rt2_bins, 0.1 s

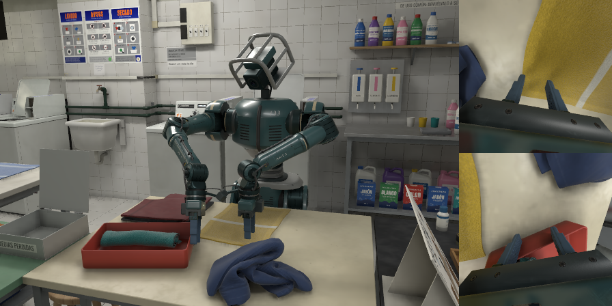R 653 -82 863, 34 8 -94, 91 23 35, 60. L 542 64 858, 0 0 -100, -100 -1 0, 42. Base. Camera 1731 385 1397, -93 -30 -22, -30 95 -2

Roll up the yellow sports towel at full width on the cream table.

0 129 123 128 128 129 125 116 128 128 128 128 128 128 157 128 128 128
